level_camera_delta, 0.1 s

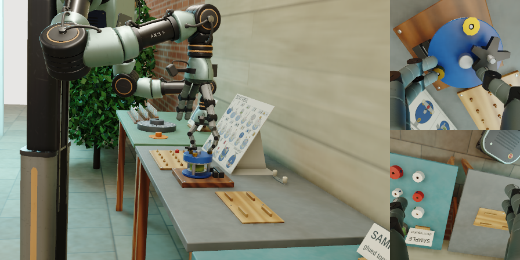R 17 170 1107, 3 100 0, -47 1 88, 126, tips 0 -75 146, 12 74 147, -12 74 147. L 59 380 1783, 0 100 0, -97 0 25, 51, tips 0 37 146, 12 -31 147, -12 -31 147. Base. Camera 519, 1 18 98, 100 -7 0

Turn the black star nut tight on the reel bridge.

R500500500t500500500i500500500m500500500 L508501488499481499494t500494500i500500500m500500500 B500500500
